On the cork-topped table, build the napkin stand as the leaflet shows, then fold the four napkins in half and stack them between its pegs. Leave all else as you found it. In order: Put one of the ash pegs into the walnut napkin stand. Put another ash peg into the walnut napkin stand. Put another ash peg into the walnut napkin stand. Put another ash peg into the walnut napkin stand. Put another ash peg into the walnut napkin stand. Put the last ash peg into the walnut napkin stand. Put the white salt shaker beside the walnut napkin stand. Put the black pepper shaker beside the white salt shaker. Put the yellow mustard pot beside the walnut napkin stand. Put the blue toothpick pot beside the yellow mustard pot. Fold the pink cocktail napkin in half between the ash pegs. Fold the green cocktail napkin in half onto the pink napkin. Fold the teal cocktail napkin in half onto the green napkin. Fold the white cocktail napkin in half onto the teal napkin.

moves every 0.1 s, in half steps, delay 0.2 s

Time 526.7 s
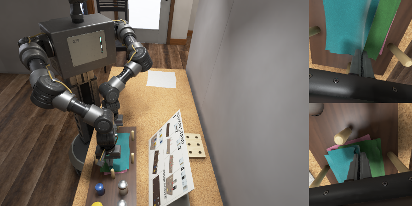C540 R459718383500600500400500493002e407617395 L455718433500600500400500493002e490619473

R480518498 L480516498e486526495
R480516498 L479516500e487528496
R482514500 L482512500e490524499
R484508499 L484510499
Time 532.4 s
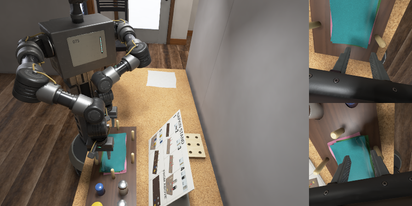C540 R453701383500600500400500495057e398604390 L450701434500600500400500495057e491610473

R496472534500516500500 L525474536500516500500e535452521
R494482546500520500500 L532482545500520500500e540458525
R492490554500524500500 L534488552501524501500
R490494559501526501500 L536494556501526501500
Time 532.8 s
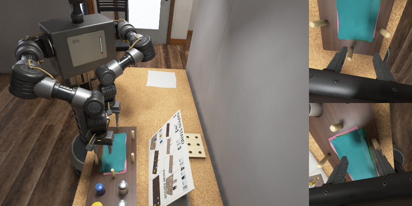C540 R452696389501600500400501505058e396601390 L455696440500600499400500505058e497603476

R492496560501526501500 L537496555500526500500
R490498561501526501500 L535498553500526500500
R491498564500524500500 L534496552500526500500
R491496564500524500500 L534496552501524499500
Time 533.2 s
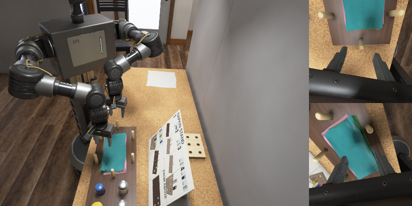C540 R451695399500600500402500520058e396601389 L461695449500600499402500520058e504601481

R492496560500524500500 L534496549501524499500
R493496556501522501500 L531498544501522501500e533486529
R495498547501518501500 L526498534501518501500e530488527
R498498538500514500500e519488512 L521498527500514500500
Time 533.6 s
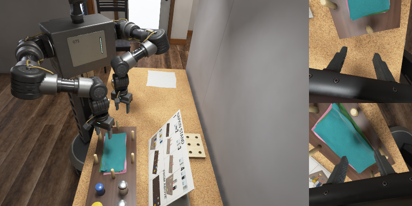C540 R449695412500600500407500538058e397602390 L468695459500600499407500538058e514598488

R497500527500510500500e516482512 L512500519500510500500
R497498516500506500500e510478509 L508498512500506500500
R498500509e507490507
Re503496503
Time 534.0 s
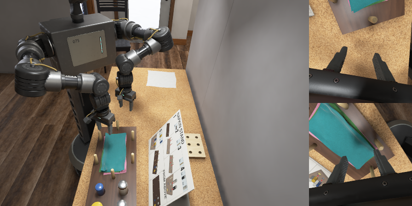C540 R449694417500600500410500544058e400600391 L471694463500600499410500544058e517597491

L500500500
hold
hold
B500500501
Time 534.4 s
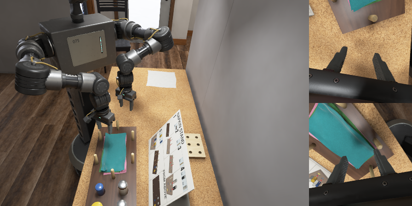C540 R449694418500600500411500545058e400599392 L471694463500600500411500545058e518597492

B500500507
B500500516
B500500526
R503500503 B500500535
L503500503 B500500543
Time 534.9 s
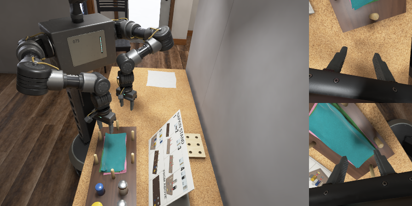C540 R452694419500600500409500542058e406599392 L473694466500600500409500542058e519597497

B500500550
B500500557
B500500564
R501498502 L500500503 B500500569
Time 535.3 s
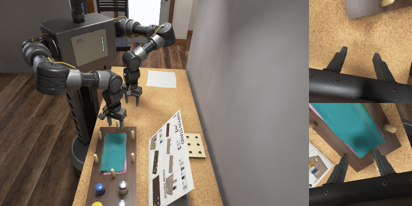C540 R466695428500600500405500530058e426599396 L481694477500600500405500530058e523597515

B500500574
B500500578
R499500503 B500500582
B500500584
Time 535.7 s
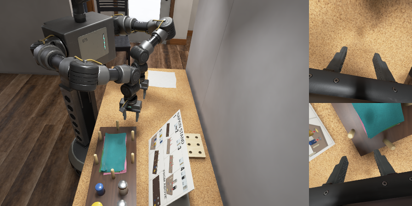C540 R486694445500600500400500510058e454599405 L490694496500600500400500510058e523597543

B500500586
B500500586
B500500586
B500500584
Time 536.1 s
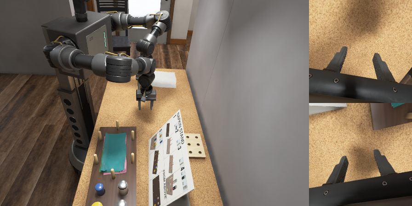C540 R504695470500600500401500485058e483599424 L496694520500600499401500485058e517597574

B500500582
B500500578
B500500574
B500500569
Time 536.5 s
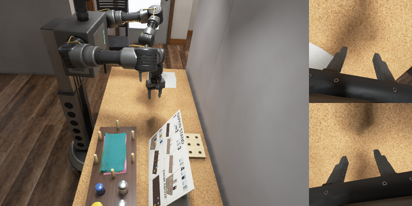C540 R515695499500600500408500462058e506599448 L496694545500600499408500462058e503597602

B500500564
B500500556
B500500550
B500500543
